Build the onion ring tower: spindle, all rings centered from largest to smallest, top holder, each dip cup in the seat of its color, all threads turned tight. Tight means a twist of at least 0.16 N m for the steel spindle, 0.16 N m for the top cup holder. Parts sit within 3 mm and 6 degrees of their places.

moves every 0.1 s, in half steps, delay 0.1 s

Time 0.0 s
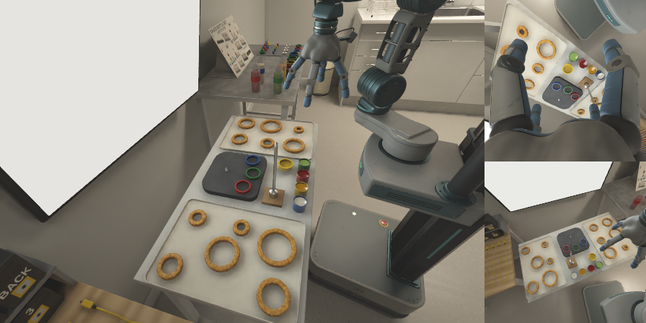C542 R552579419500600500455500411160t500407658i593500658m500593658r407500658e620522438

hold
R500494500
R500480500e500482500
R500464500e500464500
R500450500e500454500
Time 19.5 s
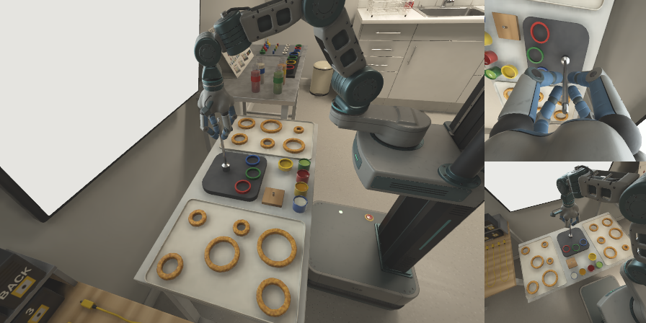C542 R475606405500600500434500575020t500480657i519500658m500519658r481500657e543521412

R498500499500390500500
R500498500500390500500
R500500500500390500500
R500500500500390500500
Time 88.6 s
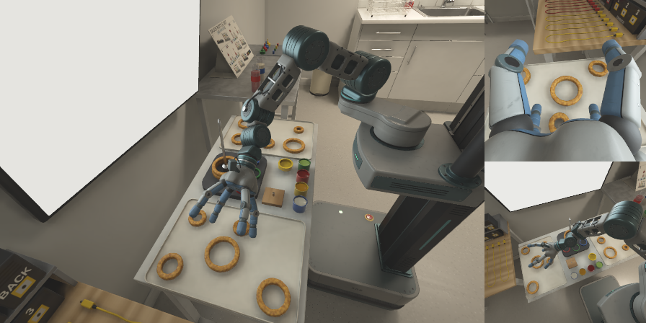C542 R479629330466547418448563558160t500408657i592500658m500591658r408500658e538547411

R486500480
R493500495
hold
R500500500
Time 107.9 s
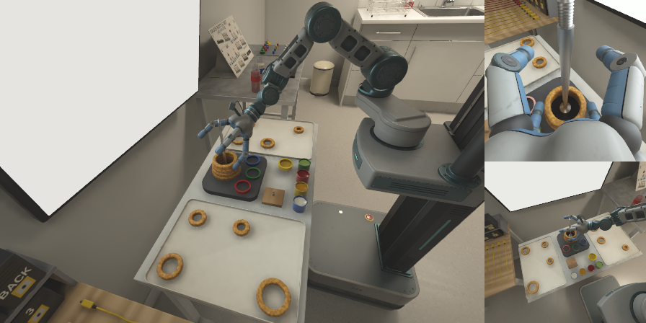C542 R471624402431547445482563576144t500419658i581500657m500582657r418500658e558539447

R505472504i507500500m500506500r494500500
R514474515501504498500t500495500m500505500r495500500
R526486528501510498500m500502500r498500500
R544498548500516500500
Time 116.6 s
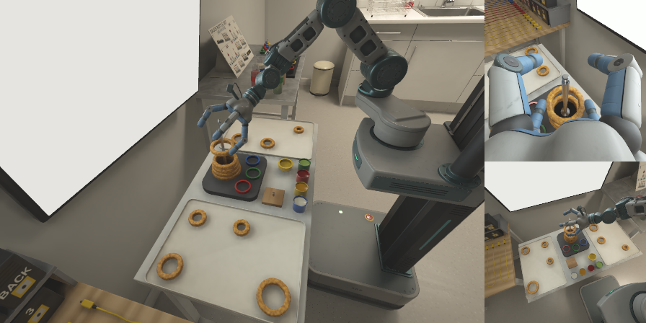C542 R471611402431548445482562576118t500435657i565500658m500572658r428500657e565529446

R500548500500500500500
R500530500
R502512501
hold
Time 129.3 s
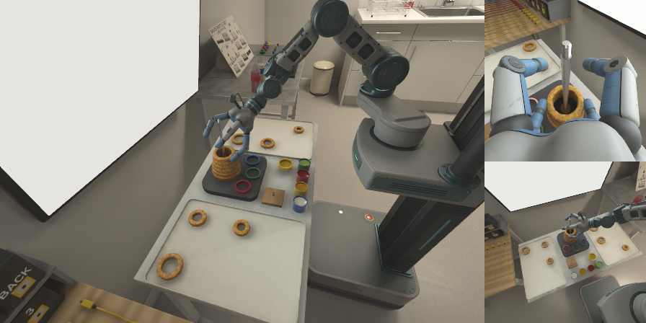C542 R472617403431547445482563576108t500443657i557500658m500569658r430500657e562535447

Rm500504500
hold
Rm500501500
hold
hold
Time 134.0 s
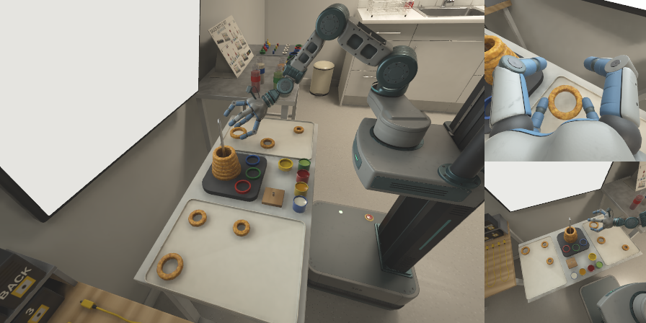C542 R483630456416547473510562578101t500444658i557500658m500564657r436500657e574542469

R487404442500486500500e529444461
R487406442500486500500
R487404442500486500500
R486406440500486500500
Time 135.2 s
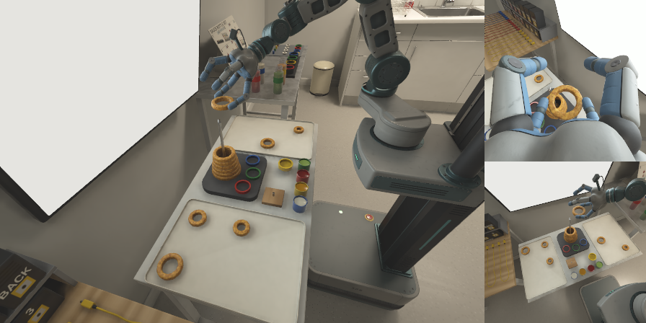C542 R474574417427547451488562578101t500444658i557500658m500564657r436500657e585516448

R486510440500490500500
R493514461
R497510480497498501500
hold
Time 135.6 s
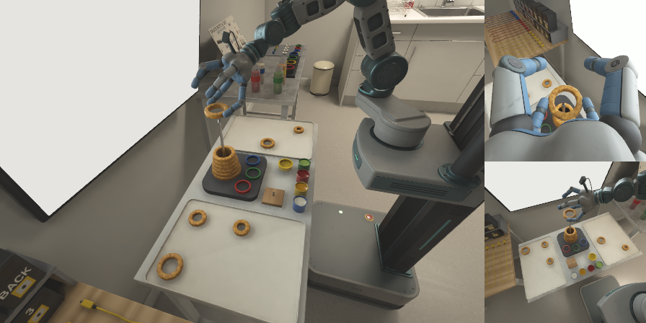C542 R471575403431548446483562577101t500444658i557500658m500564657r436500657e581517445

hold
hold
hold
hold
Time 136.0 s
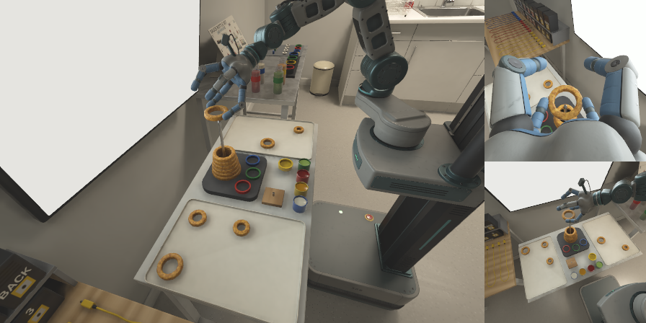C542 R471575402431547445482563576101t500444658i557500658m500564657r436500657e580518445

hold
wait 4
R502514501
R503532503
R505552504
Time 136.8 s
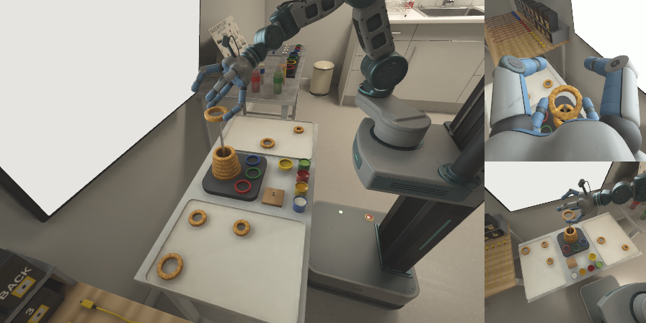C542 R471577403431547445482563576101t500444658i557500658m500564657r436500657e580518445

R505568504
R503584503
R502594501
R500594500
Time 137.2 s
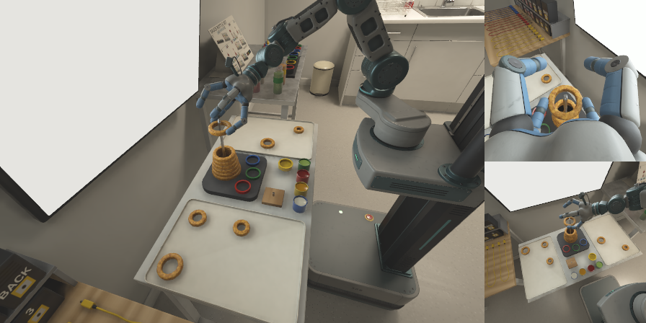C542 R472592403431547445482563576101t500444658i557500658m500564657r436500657e575521446

R500586500e464542504
R501570503
R502554501
R500538500
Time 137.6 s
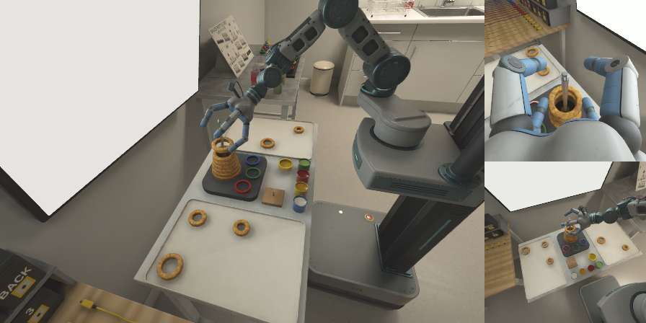C542 R472609403431547445482563576101t500444658i557500658m500564657r436500657e567530447

R500524500
R502510501
hold
hold
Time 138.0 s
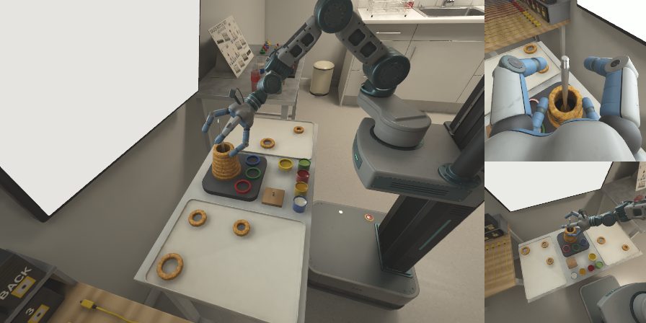C542 R472613403431547445482563576101t500444658i557500658m500564657r436500657e564533447

R500500500
Rt500499500m500495500
Rt500496500i504500500m500498500r502500500
Rt500491500i509500500m500502500r498500500
Rt500490500i510500500m500504500r497500500
Rr497500500
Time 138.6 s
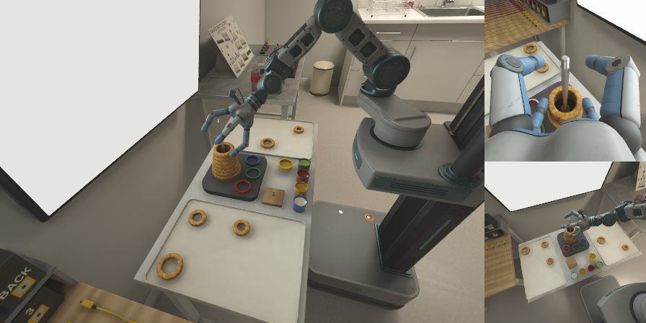C542 R472614403431547445482563576109t500437658i563500658m500565657r434500657e564533447

Rm500503500
Rm500501500
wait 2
R500484500t500494500i506500500m500505500r494500500
R496466499m500506500
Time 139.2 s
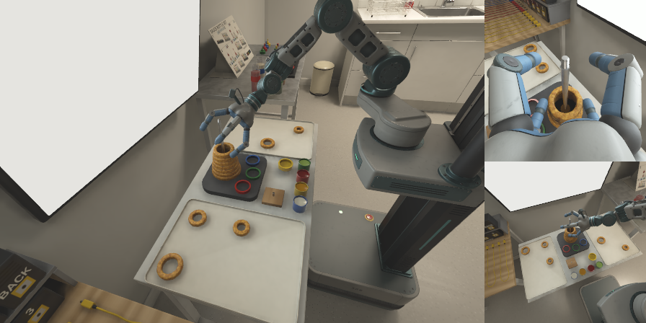C542 R472613403431547445482563576117t500432658i568500658m500568658r432500657e564533447

R486444491t500495500i506500500r495500500
R474432482502498501500m500503500r497500500
R464420470
R457416461t500501500i499500500m500499500r502500500
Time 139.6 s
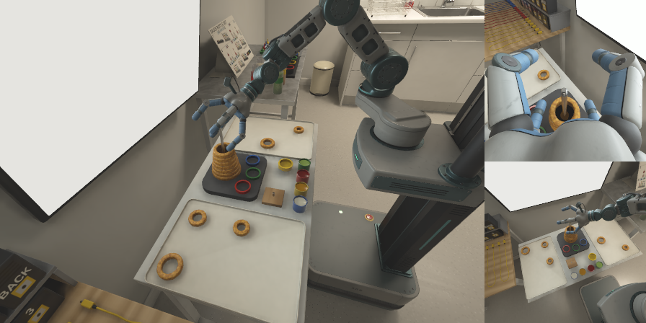C542 R469601401431547445481562576129t500426658i574500658m500574658r426500657e567528445

R452422449t500501500i499500500m500499500r501500500
R450436438
R454466426500500500500e476506462
R462494416500498500500r501500500
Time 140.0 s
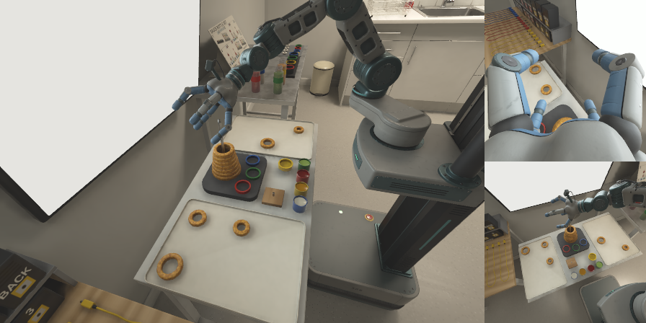C542 R458586390431547445481562576127t500427658i573500658m500573658r427500657e565523439

R470526413t500502500i496500500m500496500r505500500
R474548412t500499500i501500500m500499500r501500500
R480560412t500500499i500500499r499500500
R484562414t500501500i500500499r499500500
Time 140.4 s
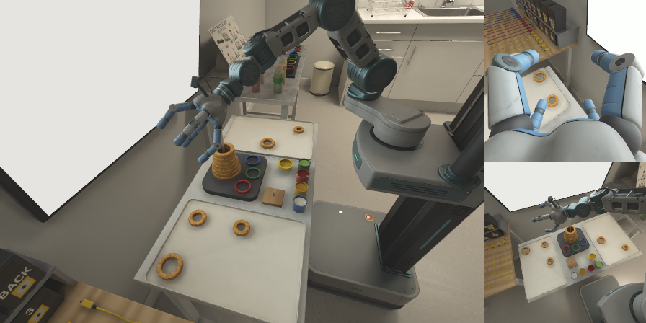C542 R452592371432547444481562576125t500427658i572500658m500571658r429500657e557527430

R484564414t500501500i499500500
R484564414
R484566414500498500500
R485566416t500501500i498500500m500499500r502500500e461552442
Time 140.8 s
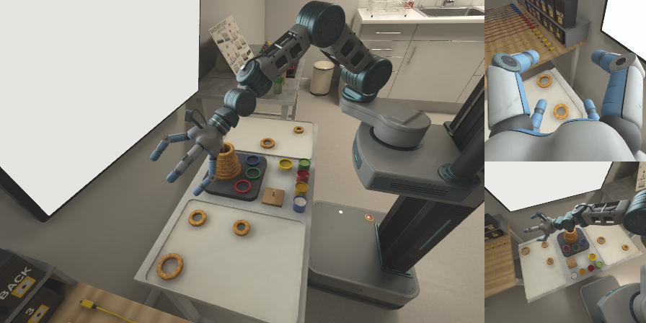C542 R449605353432547444481562576125t500428657i572500657m500572658r428500657e548534418

R485566418i499500500r501500500
R485566416
R486568414
R485566418t500501500i498500500m500499500r502500500
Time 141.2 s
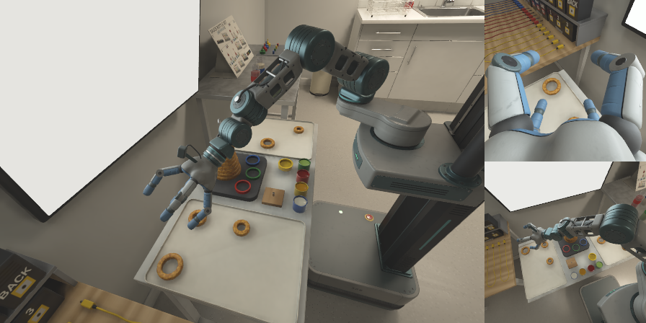C542 R445619335433548443480562576124t500429657i571500657m500571658r429500657e539544405

R486558425499500502500i499500500r501500500
R489552435
R492542452
R494528468
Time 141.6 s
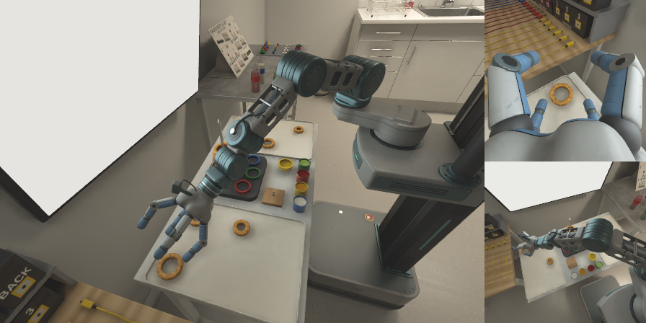C542 R442631320433547443480563575122t500429657i570500657m500571658r430500657e533555392

R497512486
hold
hold
hold
hold
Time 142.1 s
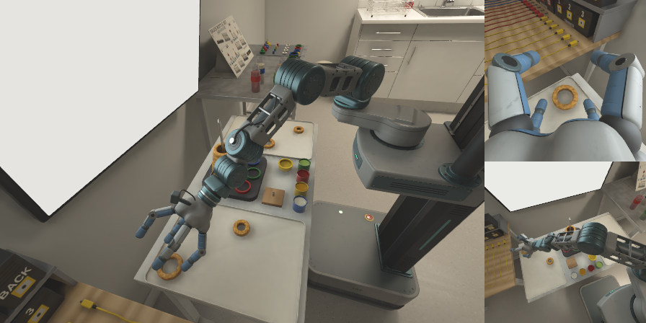C542 R442633317433547443480562575122t500430657i570500657m500571658r430500657e532559388

R494508494
R486518486
R479530482
R479534482
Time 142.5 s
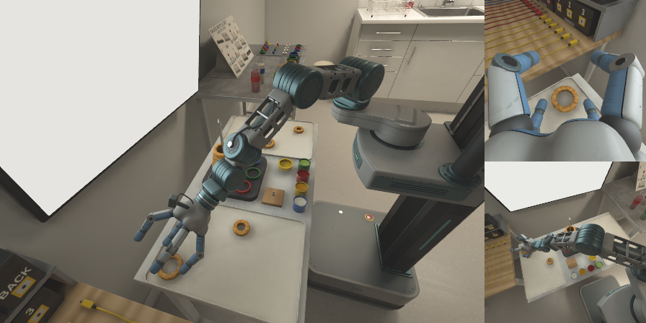C542 R440636315433547443480562575122t500430657i570500657m500571658r430500657e531561386

R487532489
R495526496t500506500i494500500m500494500r506500500
R500516500t500512500i488500500m500488500r512500500
R500510500t500512500i488500500m500488500r512500500
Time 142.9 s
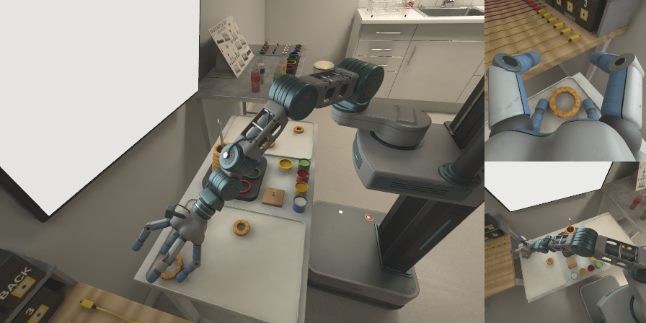C542 R437642313433547443480562575116t500433657i567500657m500568658r433500657e528567384

R500506500t500512500i488500500m500488500r512500500
R499504502t500512500i488500500m500501500r499500500
Rt500511500i488500500m500502500r499500500
Rt500499500i499500500m500495500r505500500
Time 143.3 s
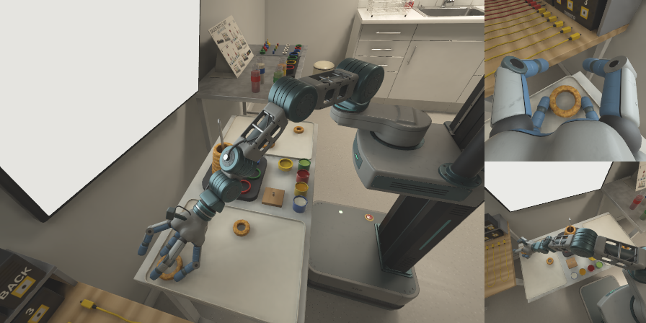C542 R437643313433547443479563575093t500450658i552500658m500561658r440500658e528568383

R500502500
R500502500t500500499i499500499m500489499r511500499
hold
hold
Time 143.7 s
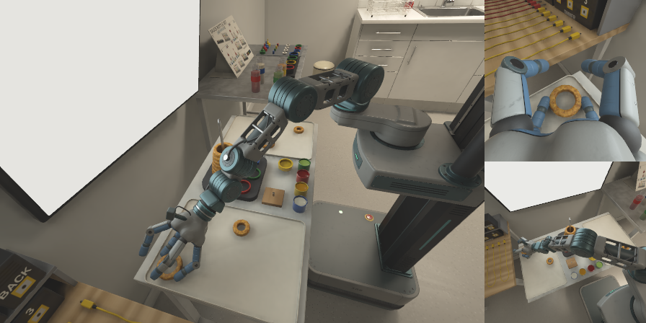C542 R437643313433547443480562575091t500449657i550500657m500560658r441500657e527568383

Ri498500500
hold
R500486500
R501466503
R505442515
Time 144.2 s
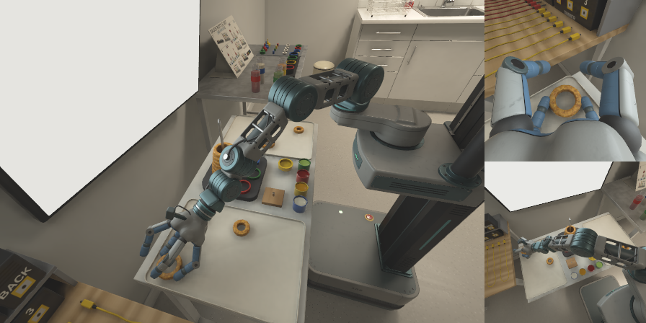C542 R437642313433547443480562575089t500451657i548500657m500560657r441500657e528568383

R513426530e525444537
R520420552
R528424571
R530426583
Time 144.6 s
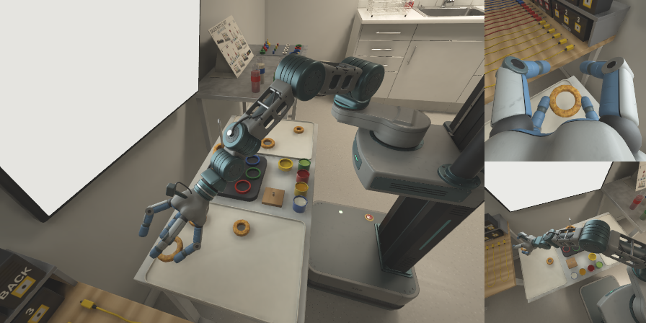C542 R440627321432547443480562575089t500451657i548500657m500560657r441500657e532557390

R532428584
R534428584r509500500
R534428584500500500500
R532428584
